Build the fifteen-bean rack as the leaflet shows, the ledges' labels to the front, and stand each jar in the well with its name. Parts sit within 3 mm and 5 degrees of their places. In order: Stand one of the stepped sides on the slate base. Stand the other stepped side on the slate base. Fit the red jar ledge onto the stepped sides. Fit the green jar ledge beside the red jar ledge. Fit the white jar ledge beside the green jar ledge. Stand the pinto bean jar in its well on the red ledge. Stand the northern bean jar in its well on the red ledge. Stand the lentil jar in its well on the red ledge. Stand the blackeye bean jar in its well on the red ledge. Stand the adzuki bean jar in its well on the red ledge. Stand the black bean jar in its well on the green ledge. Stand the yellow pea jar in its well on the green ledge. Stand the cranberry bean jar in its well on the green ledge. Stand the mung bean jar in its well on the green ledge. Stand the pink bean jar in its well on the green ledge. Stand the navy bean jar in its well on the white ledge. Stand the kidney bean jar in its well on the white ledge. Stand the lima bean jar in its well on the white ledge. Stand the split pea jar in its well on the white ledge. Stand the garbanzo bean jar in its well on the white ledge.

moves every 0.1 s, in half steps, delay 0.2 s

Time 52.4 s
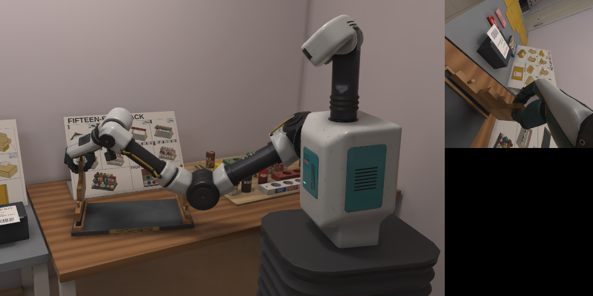C516 R395610563480582554403493475009t515534624i523558626m507558625r490543556l478542551e492615541

R503500498501500502500
hold
R503496498
hold
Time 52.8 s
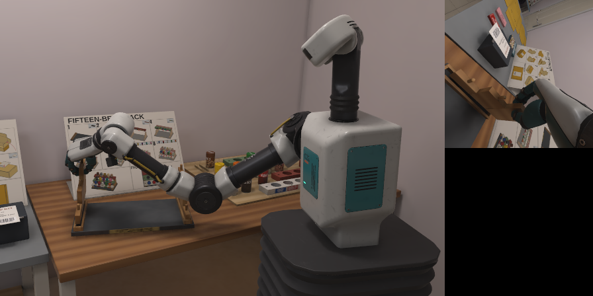C516 R395612563479581554404492475009t515534624i523558626m507558626r490543556l478542551e493616541

hold
hold
R502494499
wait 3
R504494500499498503500
hold
R503494498498496504500
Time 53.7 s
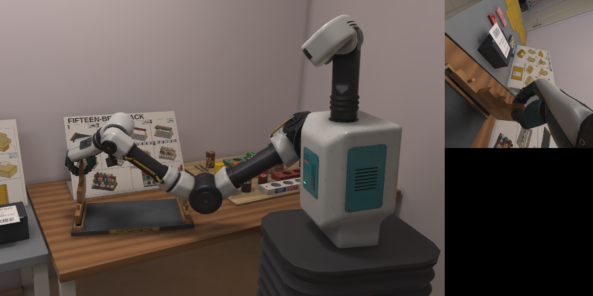C516 R395611563479581554404492475009t515534624i523558626m507558626r490543556l478542551e493617542

R503494498498496504500
R503494498498496504500
R503494498497496502500
Rt501520493
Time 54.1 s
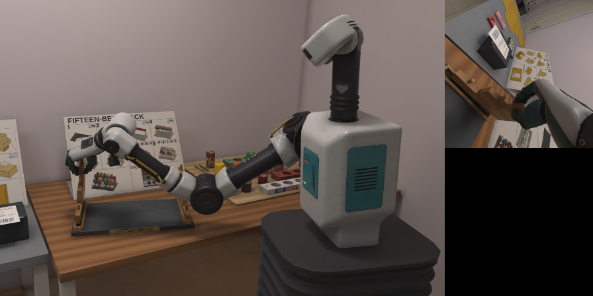C516 R395611563476581553404489472009t515534624i523558626m507558626r490543556l478542551e494618543

hold
hold
R503494498498500501500
R503494498493500500500
